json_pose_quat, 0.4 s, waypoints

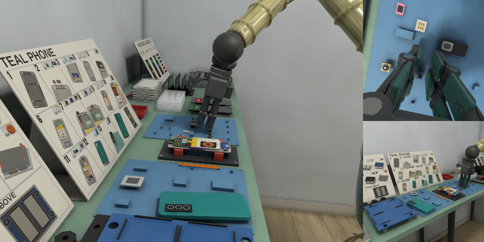R 629 58 32, 19 7 -98, 35 -94 0, 18. Camera 309 859 338, 42 -84 -34, -89 -46 4
{"arm": {"position": [0.629, 0.058, 0.032], "rotation": [0.019, -0.979, -0.174, -0.103], "gripper": 0.018}}

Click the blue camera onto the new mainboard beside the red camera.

{"arm": {"gripper": 0.007}}
